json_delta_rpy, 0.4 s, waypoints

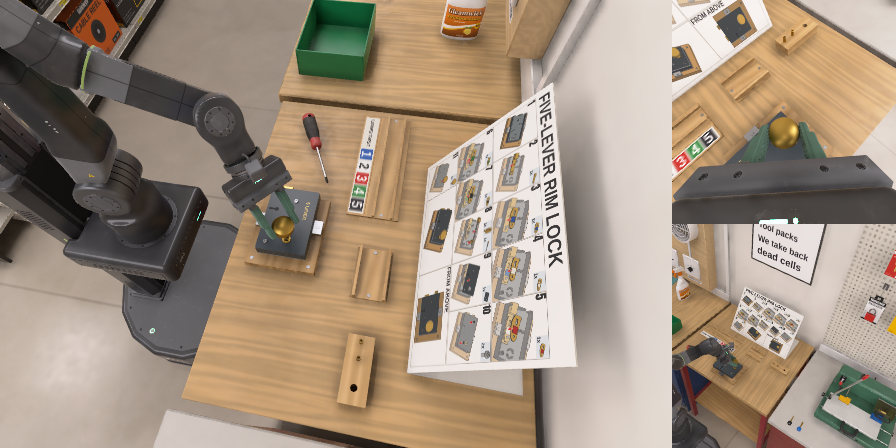R 489 -71 1006, 45 -38 -81, -65 -76 0, 42. Base. Camera 681 -398 1672, -12 46 -88, 98 18 -4

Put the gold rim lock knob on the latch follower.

{"arm": {"position": {"x": -1.5, "y": 1.1, "z": -2.6}, "rotation": {"roll": -0.5, "pitch": 0.2, "yaw": -0.5}, "grip": 0.29}, "base": {"forward": 0.3, "left": 0.4, "turn_left": 0.0}}
